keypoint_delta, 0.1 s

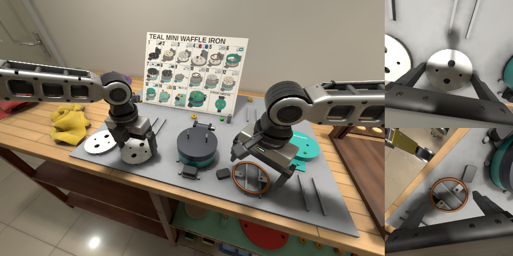R 161 353 223, 0 100 0, -69 0 72, 110. L -177 376 321, 0 100 0, 96 0 -28, 110. Base. Head 1 42. Camera 405, 0 67 74, 100 0 0

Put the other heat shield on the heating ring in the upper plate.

R500515500 L500500500 B500500500
